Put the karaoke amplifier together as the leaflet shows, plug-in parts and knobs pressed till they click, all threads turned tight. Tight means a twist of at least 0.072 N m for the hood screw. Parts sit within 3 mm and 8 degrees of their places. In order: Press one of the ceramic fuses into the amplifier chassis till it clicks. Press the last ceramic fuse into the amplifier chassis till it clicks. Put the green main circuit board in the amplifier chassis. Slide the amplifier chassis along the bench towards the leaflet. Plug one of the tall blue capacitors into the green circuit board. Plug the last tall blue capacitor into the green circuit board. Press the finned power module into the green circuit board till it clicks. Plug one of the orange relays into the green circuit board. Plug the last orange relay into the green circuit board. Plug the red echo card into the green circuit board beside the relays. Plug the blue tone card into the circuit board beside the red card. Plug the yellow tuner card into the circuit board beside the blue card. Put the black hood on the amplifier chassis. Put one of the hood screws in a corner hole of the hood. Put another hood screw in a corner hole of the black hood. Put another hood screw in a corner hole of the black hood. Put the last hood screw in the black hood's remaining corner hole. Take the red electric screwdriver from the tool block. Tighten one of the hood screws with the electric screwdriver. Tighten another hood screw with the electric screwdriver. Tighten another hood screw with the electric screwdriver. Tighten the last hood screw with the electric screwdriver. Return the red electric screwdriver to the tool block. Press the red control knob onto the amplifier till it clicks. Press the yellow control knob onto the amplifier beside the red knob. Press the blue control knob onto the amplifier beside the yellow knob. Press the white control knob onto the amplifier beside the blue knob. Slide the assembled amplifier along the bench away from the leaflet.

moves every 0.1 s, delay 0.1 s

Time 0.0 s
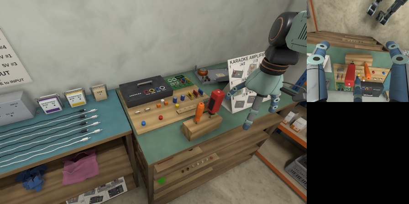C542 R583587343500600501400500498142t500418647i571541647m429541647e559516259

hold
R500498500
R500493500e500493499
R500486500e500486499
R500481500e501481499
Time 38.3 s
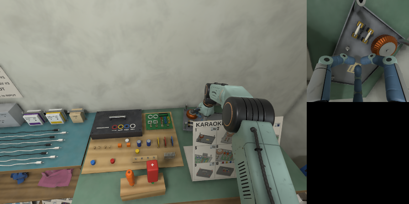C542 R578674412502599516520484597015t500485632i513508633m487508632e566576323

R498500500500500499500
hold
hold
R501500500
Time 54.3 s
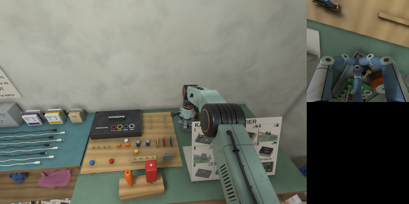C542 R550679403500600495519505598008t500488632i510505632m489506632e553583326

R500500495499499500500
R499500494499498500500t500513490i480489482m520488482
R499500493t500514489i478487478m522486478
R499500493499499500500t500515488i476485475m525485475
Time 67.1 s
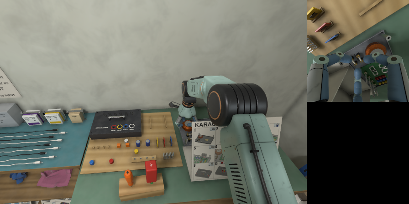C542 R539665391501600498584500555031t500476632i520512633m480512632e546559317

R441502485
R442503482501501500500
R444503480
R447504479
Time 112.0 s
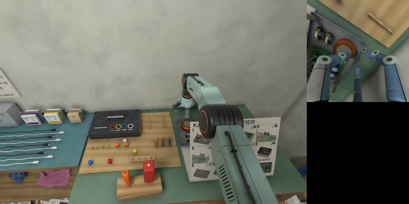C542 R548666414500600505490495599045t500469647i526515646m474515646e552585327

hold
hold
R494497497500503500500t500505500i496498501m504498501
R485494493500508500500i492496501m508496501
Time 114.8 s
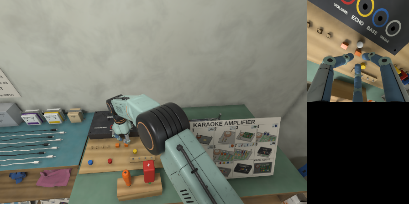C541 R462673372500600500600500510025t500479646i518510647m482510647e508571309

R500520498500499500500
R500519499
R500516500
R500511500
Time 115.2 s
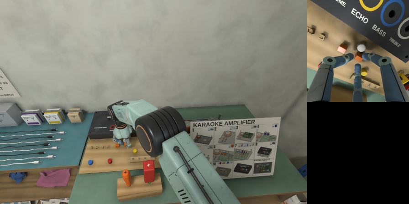C542 R462681371500600500599500511025t500479646i518510647m482510647e507576310

R500506500
hold
hold
Rt500504500i496498500m505497500
hold
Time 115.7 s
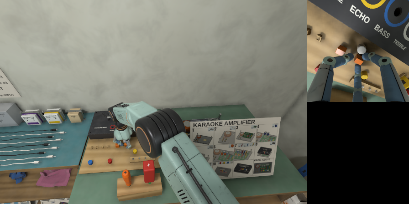C542 R462683371500600500599500511024t500480646i518510647m483510647e507577310

Rt500504501i495498500m505497500
Rt500504501i495497500m505497500
Rt500505500i499500500m501500499
Rt500506499m501500499
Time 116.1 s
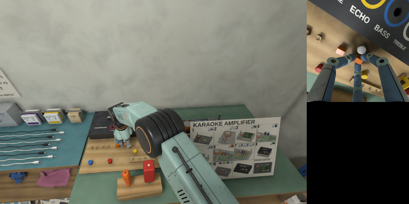C542 R462682371500600500599500511015t500485647i515508648m486507648e506577310

Rt500504498i494497497m507497497
Rt500505497i489493495m511493495
Rt500506496i485491492m514492493
Rt500507496i486493493
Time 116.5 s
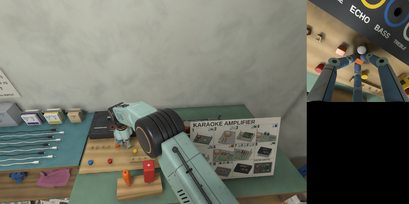C542 R462683371500600500599500511012t500487646i514507647m488506647e506577310

Ri487495493m513495493
hold
hold
R500489500
R500479500
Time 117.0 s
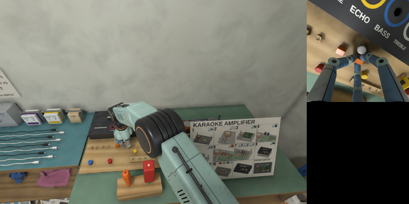C542 R462681371500600500599500511011t500487646i514507647m488506647e507575310

R501477501500499500500
R504479502500497500500
R513482508500489500500m513496494
R523484516500480500500
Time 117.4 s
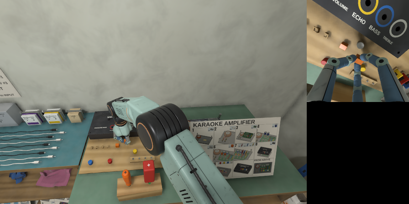C541 R465671373500600501598500518011t500487646i514507647m488506647e509569309

R534487522499470500500
R543489526499463500500
R548492526500460500500i486496493
R550494524500458500500
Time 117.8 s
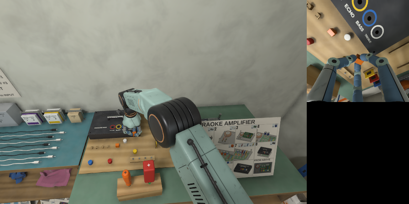C542 R480667382500600500581500559011t500488646i514507647m488506647e519567313

R549496521500458500500
R551496520500458500500
R551497518500458500500
R552499516500457500500t500506497m514496493
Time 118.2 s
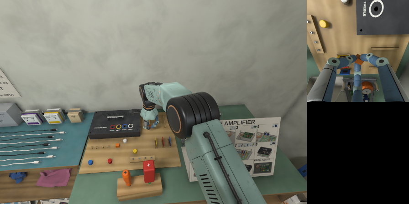C542 R505665393499600500522500598011t500488646i513507647m488506647e530566317

R551500512500458499500
R552501510500458499500
R552501508500458500500
R554502506500458500500
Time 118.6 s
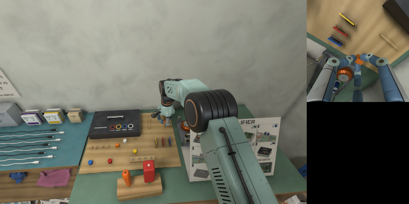C542 R525665397500600501467499594012t500488646i513508647m488506647e542566319

R554502504501458500500
R554503501501458500500
R554504499500458499500
R554506497500458499500t500505498m514497493
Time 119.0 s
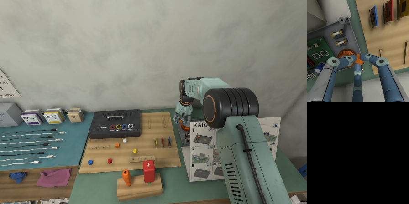C542 R548666399499600501417498556012t500488646i513508647m488506647e554565320

R552508495500460499500
R547509494500465499500
R536511494500473499500
R524512495500482500500
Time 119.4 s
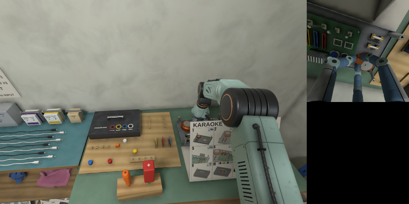C542 R572671396500600501400500500012t500488646i514508647m488507647e564566320

R511513498500491500500
R503513499500497499500
R500509500
R500503500501500500500
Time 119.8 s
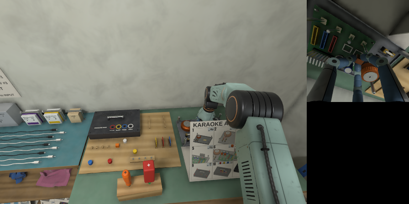C542 R575675396500600501400500491012t500488646i514508647m488507647e566568321

hold
hold
R502502500500499501500
R503506500501497503500t500504498i485496493
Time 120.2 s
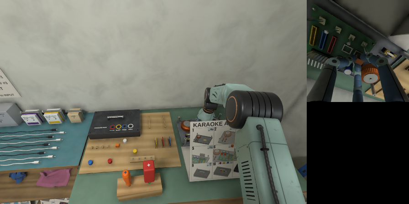C542 R575676396499600502400500491012t500488646i514508647m488507647e566568321

R503508500
R501507500t500503499i489497495m511497495
R499504500t500501500i496499499m504499499
Rt500499500i501500500m499501500
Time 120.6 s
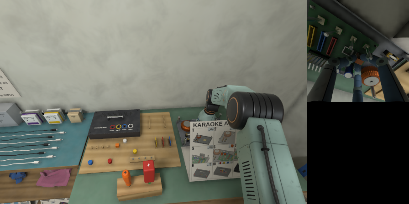C542 R576679396497600503401497488013t500487646i514508647m487507647e567570321

Rt500497500i503501500m497502500
Rt500495499i504502499m496503499
Rt500494500i504503499m495503499
Ri502502500m497502500
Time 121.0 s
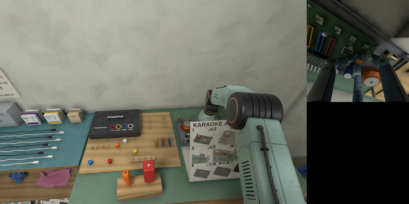C542 R576679396497600503401497488020t500483646i517509647m484509647e567570321

Ri500501500
hold
Rt500499500
R500499500
R500492500
R500485500
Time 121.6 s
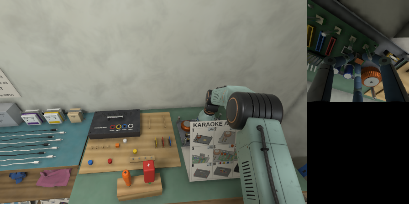C542 R576678396497600503401497488025t500480646i518511646m482510647e567569321

R495486499499500499500
R489492498t500497500i503501500m497502500
R485497498498500498500
R484499498498500498500
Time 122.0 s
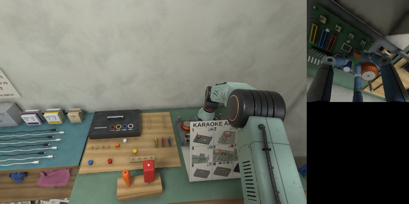C542 R573673395498600502401498488028t500478646i519511646m481511647e564566320

R489500499i501501500
R497500500500500499500
hold
R500500500
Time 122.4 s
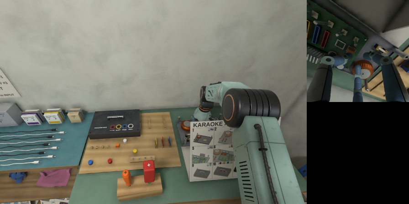C542 R569673395500600500401500488032t500477646i521512646m479512647e562566320

R500501500
R500505500
R500508500
R500510500
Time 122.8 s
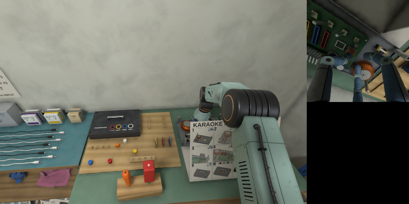C542 R569675395500600500401500488032t500477646i521512646m479512647e562567321

R500510500
R499511499t500499501
R499514499499500501500t500497502
R498514499
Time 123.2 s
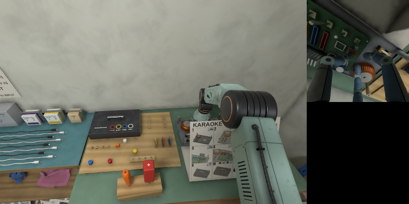C541 R569677396501600501401501488030t500479644i521512646m479512647e562568322

Rt500495503
R498513499t500494504
Rt500494504
R498511499t500493505
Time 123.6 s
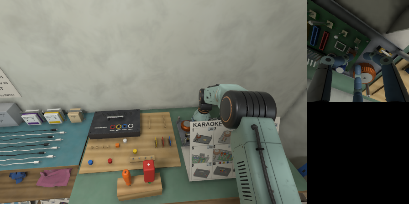C541 R570677396502600501401502489030t500479644i521512646m479512647e562568322

R498502499t500492505
R498492499
R496485500t500493503
R492480502t500501500i499500500m501499500
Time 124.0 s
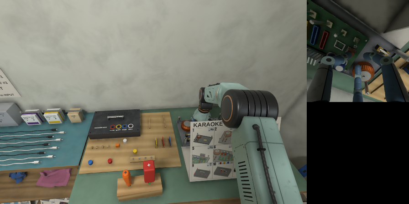C542 R568673395501600500401501488035t500472649i521512646m479512647e562566320

R479483504t500504498
R464485506t500505498
R450488507500499500500t500503498
R440491506
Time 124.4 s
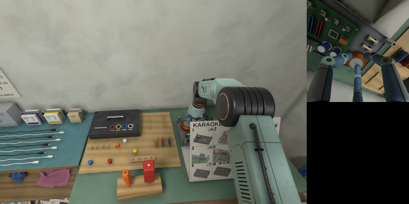C542 R554666397500600500401500488031t500476647i520512646m480511647e555564319

R438494503
R437495501
R437497499
R436499496500499500500
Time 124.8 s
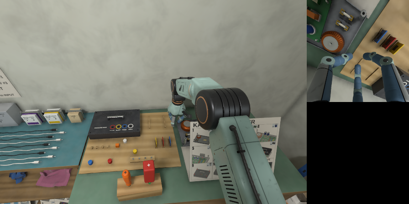C542 R526664397500600500401500488030t500477646i520512646m480511647e541566319

R436500492
R437501489
R439501486
R439502483
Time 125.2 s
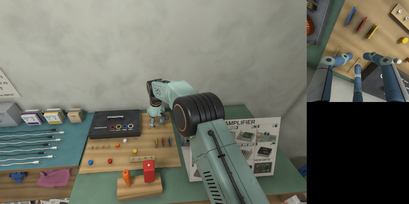C542 R498664392501600500401501487030t500477646i520512646m480511647e527569317

R441504480
R441504478
R442506475500499501500
R444508473
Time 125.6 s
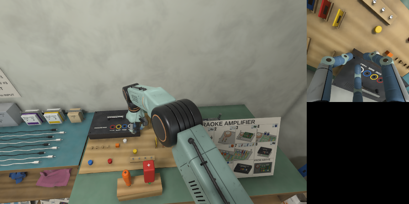C542 R472666382500600500401500486030t500477646i520512646m480511647e513572312

R449509473
R456511475500500500500
R469512482
R482512489
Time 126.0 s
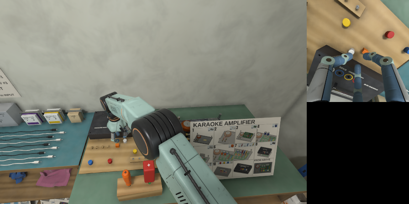C541 R453671372501600500401501486030t500477646i520512646m480511647e503577308

R492507495
hold
hold
hold
hold
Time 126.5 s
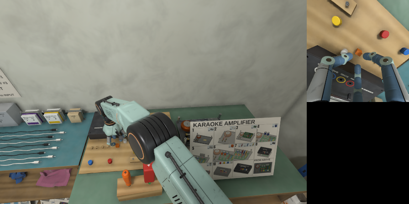C542 R451672370500600500401500486030t500477646i520512646m480511647e502578307

R500508500500504500500
R500516499500508500500
R500520499500506500500
R500519500500503500500
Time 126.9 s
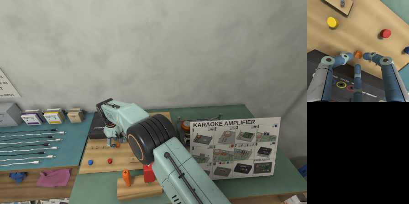C542 R451679370500600500400500494030t500477646i520512646m480511647e501581308

R500516500
R500511500
R500505500
hold
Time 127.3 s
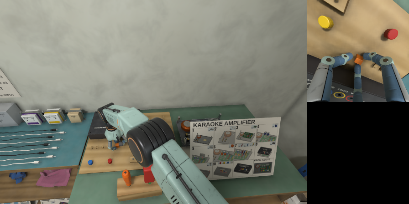C542 R451683370500600500400500495030t500477646i520512646m480511647e501585309

hold
Rt500505500i496497500m505498500
hold
Rt500505500i496497500m505497500
Rt500505500i496497500m505497500
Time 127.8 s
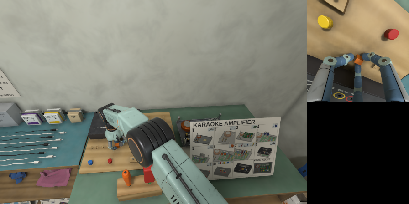C542 R451683370500600500400500495021t500482646i516509647m484509647e501585309

Rt500505500i496498500m505497500
Rt500505500i496498500m505497500
Rt500501500i499500500m502499499
Rt500503498i494497497m506497496
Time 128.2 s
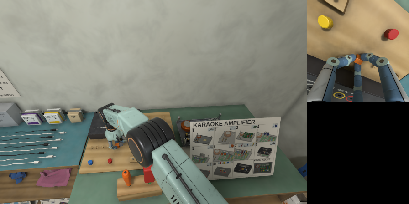C542 R451683370500600500400500494015t500485647i515508647m486508648e501585309

Rt500506497i490495495m510494494
Rt500508496i488493493m513493493
Rm512494494
hold
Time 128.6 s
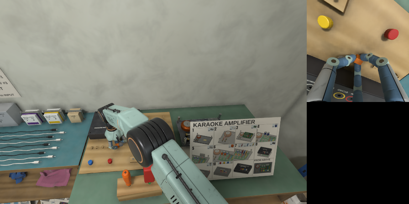C542 R451683370500600500400500494013t500486646i514507646m487507647e501585309

Ri489495494
hold
hold
R500489500
R500479500
